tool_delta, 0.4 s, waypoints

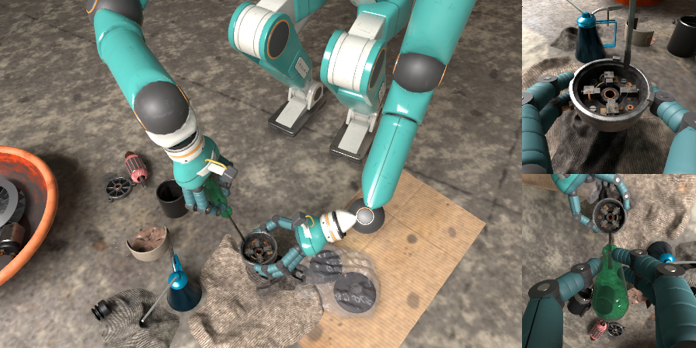R -97 586 419, 21 98 5, -49 15 -86, 12, tips 0 -16 145, 12 11 146, -12 16 145. L -29 771 411, -91 40 -10, -9 4 99, 73, tips 0 47 145, 12 -43 147, -12 -43 146. Camera 846, -3 78 63, 100 4 0

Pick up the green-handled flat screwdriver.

R501499496500500500488t500528486i500483493m500472485 L502500499500499499485t500466493i500531494m500527495
